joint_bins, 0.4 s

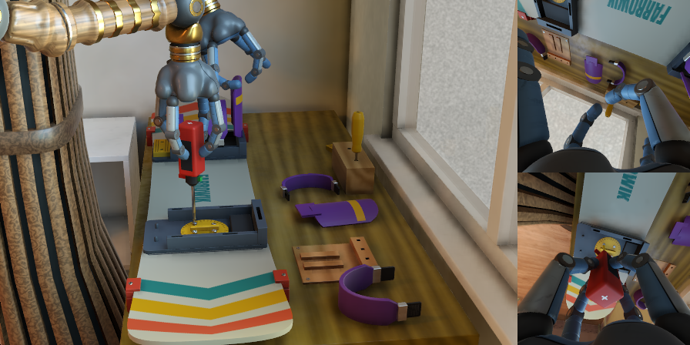R joints -48 -40 9 130 5 -91 71, 230 -167 231, 1 -1 -100, 87 -50 1, 35, tips 0 -25 178, 27 0 178, 0 29 178, -27 1 178. L joints -34 -35 1 131 -1 -68 3, 361 78 288, 41 -23 -88, -77 43 -47, 15, tips 0 17 163, 145 0 158, 0 -17 163, -146 0 158. Torso joints 675. Base. Camera 233 -1559 743, 9 92 -38, 99 -10 -1

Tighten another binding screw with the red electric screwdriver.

128 129 128 125 128 131 128 26 128 128 128 128 128 128 128 128 128 128 128 128 128 128 128 128 128 128 128 20 128 128 128 128 128 128 128 128 128 128 128 128 128 128 128 128
